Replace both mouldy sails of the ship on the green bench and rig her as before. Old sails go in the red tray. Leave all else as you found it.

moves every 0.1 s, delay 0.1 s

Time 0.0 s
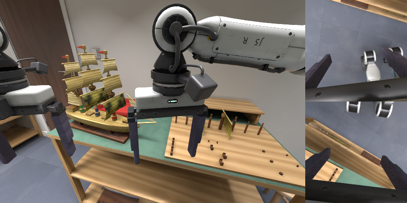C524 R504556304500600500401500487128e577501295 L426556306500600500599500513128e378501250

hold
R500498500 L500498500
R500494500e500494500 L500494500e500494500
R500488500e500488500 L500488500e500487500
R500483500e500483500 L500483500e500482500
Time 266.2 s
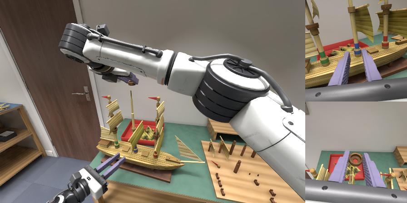C524 R475527377527550582595501468034e525511297 L459616356557509582582500443030e388598235

R496513500499499499500
R498514500
R500517500
R500521500
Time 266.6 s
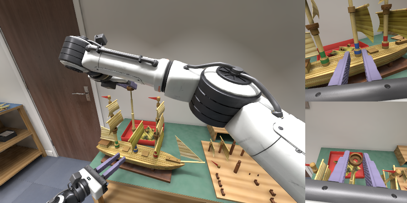C523 R473533377527551582595500469034e525514298 L459616356557509582582500443030e388598235

R500529500
R500536500
R500539500
R500539500e503516506
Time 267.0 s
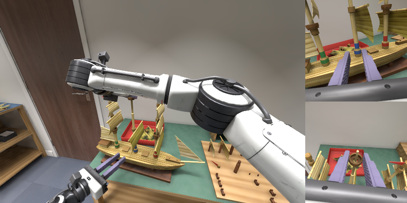C524 R473545377527551582595500469034e527520301 L459616356557509582582500443030e387598235

R500534500e502513504
R500527500
R500524500
R500526500
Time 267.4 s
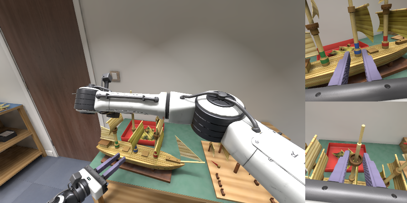C524 R473562377527551582595500469034e528528303 L459616356557509582582500443030e388598235

R500531500
R500538499
R500536499
R500528500
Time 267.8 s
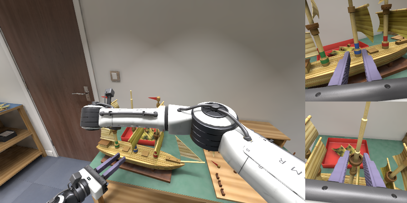C524 R473577377527551582595500469034e528536304 L459616356557509582582500443030e388598235

R500519500
R500511500
R500505500
hold
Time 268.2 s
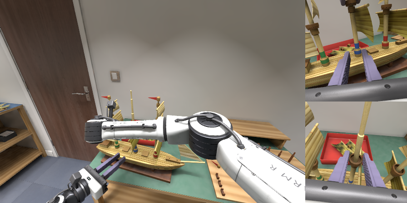C524 R473584377527551582595500469034e528539304 L459616356557509582582500443030e388598235

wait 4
R500501500500500500513
hold
hold
hold
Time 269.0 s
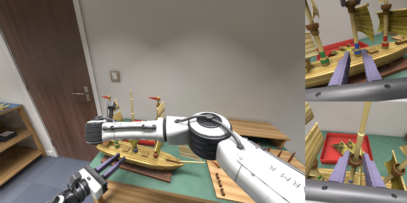C523 R473584377527551582595500469034e527539304 L459616357557509582582500443030e388598235

hold
hold
R499494495
R496485487
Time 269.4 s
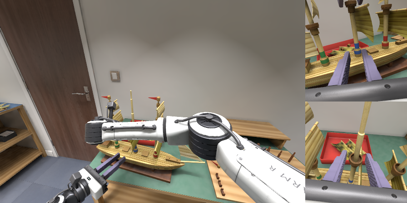C524 R473584377527551582595500469047e527539304 L459616356557509582582500443030e388598235

R495479477497499502500
R496480468493497504500e510481503
R503485462490496506500e521483506
R512492456488494507500e534493510
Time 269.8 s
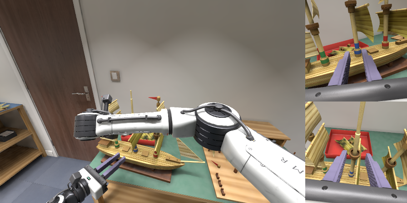C524 R471575365522557579596502472047e530533305 L459615356557509582582500443030e387598235

R521498454488493507500e542497510
R528504456489494507500e545488506
R534506462490495505500e548481502
R541505468491496503500e550486499
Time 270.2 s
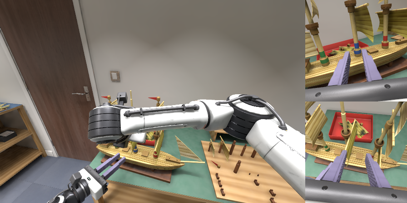C524 R481575346507571570598509482047e548530308 L459616356557509582582500443030e388598235

R546506475493497502500e552497497
R549506483496498502500
R551506492498499500500
R553507501500500499500
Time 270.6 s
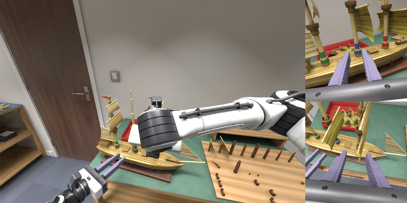C524 R501577336500576565598512486047e571527306 L459616356557509582582500443030e388598235

R552509509502500498500
R551510515503501497500
R548511519504501497500
R547512522505501497500
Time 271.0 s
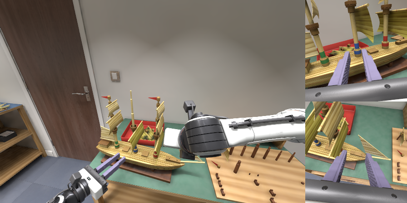C524 R524581340503573568599509486047e595531298 L459616356557509582582500443030e388598235

R546513524506501497500
R545515524506502497500
R544516524506502497500
R544517524506502497500
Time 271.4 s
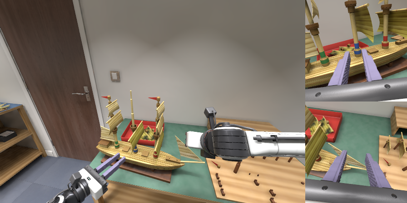C524 R544588350507567574599506485047e611537285 L459616356557509582582500443030e388598235

R544518524506502497500
R543519524506501497500
R542520524506501497500
R542521523505501497500
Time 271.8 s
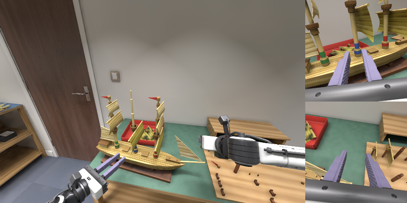C524 R566597362512559580598502483047e622543271 L459616356557509582582500443030e388598235

R541522523505501498500
R541522523505501499500
R541522523504501499500
R540523524503501499500
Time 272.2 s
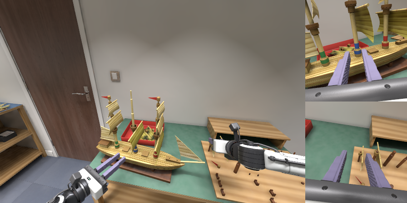C524 R583606371515553583598501482047e624545267 L459616356557509582582500443030e388598235

R540523523502501499500
R538522522501501499500e497504505
R533519520e496502507
R525514516501500500500
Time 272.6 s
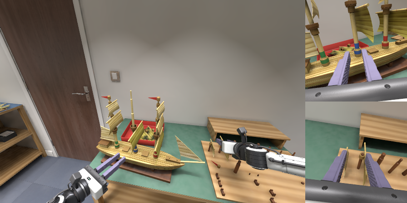C524 R601616381517551584598500481047e624547267 L459616356557509582582500443030e388598235

R516510509
hold
hold
hold
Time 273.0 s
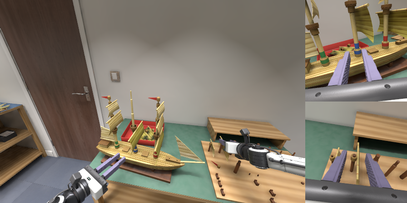C524 R606620384517550585598500481047e623549268 L459616356557509582582500443030e388598235

hold
R500500500
R500501501
R501506506500498500500
R502511512500496500500
R502511512500497500500
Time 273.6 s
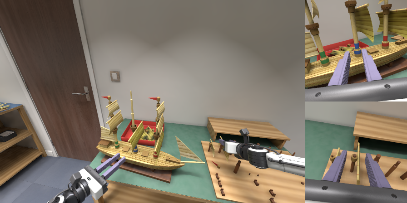C523 R606621386516550585598500482047e623549269 L459616357557509582582500443030e388598235

R501508509
R501507507
R501507507
hold
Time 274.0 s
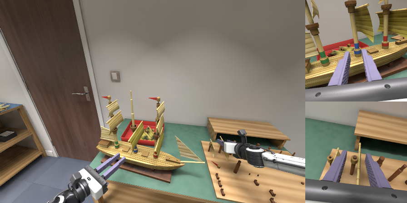C523 R607625390514550585599500485047e620551272 L459616356557509582582500443030e388598235

hold
hold
hold
R500501500500500500460
R500501500500500500460
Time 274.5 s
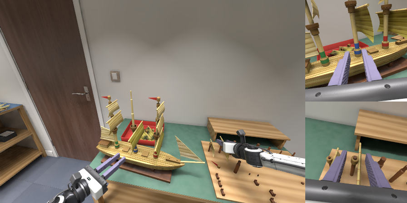C524 R607626391513550585599500485047e620552273 L459616356557509582582500443030e388598235

R500500500500500500460
R500500500500500500463
hold
hold
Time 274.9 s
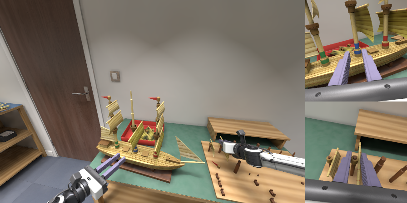C524 R607626391514550585599500485023e620552273 L459616356557509582582500443030e388598235

R500498500
R500489500
R500479500
R500470500
R500465501
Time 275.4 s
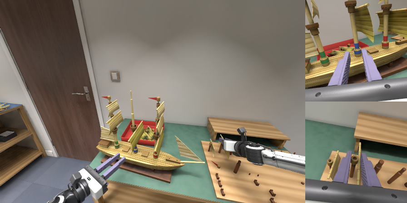C524 R607621391514550585599500484023e621550272 L459616356557509582582500443030e388598235

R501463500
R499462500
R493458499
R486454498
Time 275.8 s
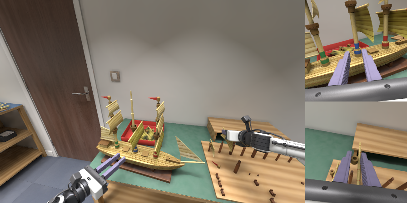C524 R607605391513550585599500485023e624544268 L459616356557509582582500443030e388598235

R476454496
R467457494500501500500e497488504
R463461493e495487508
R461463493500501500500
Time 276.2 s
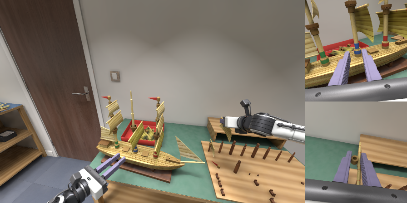C524 R595583389514550585599500484023e624537268 L459616356557509582582500443030e388599235

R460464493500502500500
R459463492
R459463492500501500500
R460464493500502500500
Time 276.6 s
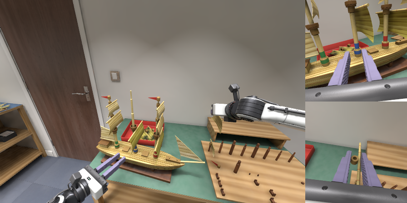C524 R579568386516550585598500482024e620533274 L459616356557509582582500443030e388598235

R459465493500502500500e477478523
R459465493500502499500
R459465492500502499500
R459465492500502500500
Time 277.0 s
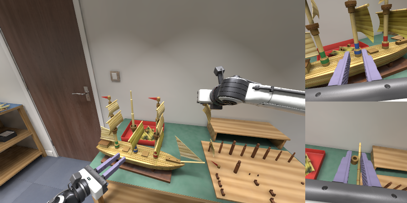C524 R561552383519550584598499479023e610524284 L459616357557509582582500443030e388598235

R458466492500502500500
R458466492500502500500
R457466492500502500500e461474513
R457466492500502500500
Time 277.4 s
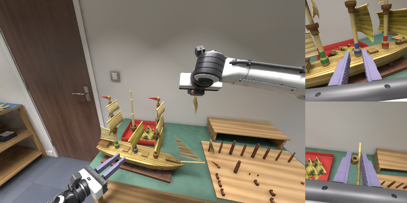C524 R542537379521550584597499476023e596514293 L459616356557509582582500443030e388598235

R457466492
R457468492500501500500
R456470493501502500500
R453473493501502500500
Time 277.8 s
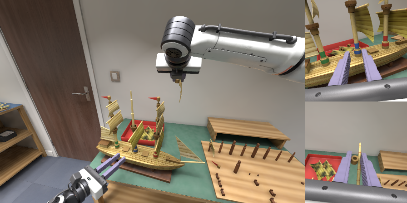C524 R523522376524551583596498473023e576503297 L459616356557509582582500443030e388598235

R450480495
R448489497500501500500e444490495
R448502500
R448514502501501500500
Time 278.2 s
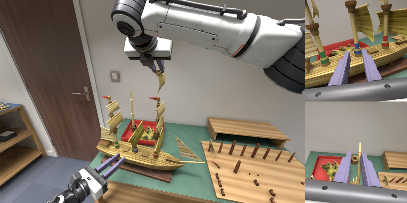C524 R498513374527551582595498470023e546498296 L459616357557509582582500443030e388598235

R453524505
R458529507
R468526507
R479519505
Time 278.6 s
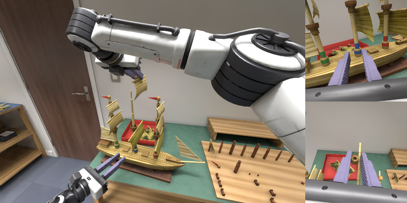C524 R478524376528551582595498469023e527505295 L459616356557509582582500443030e388598235

R490510503500500500500
R497503501
hold
hold
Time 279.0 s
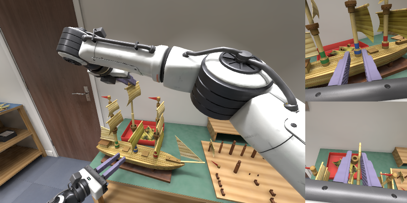C524 R474528378528551582595498469023e523507294 L459616356557509582582500443030e388598235

R501507499501500499500
R501514499
R501517500
R500517499500500500500
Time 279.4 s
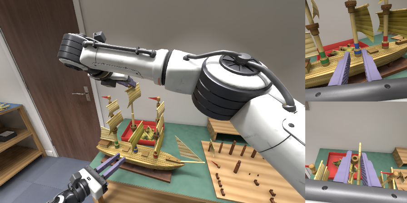C523 R474531377528549582595498469023e524509296 L459616356557509582582500443030e388598235

R500519499
R501521500
R501524501e503507504
R500525500
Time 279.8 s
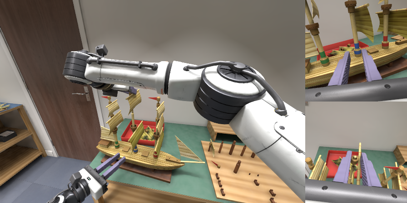C523 R474539377528549582595498469023e526512298 L459616356557509582582500443030e388598235

R499531500
R499538500
R500535500
R500526500
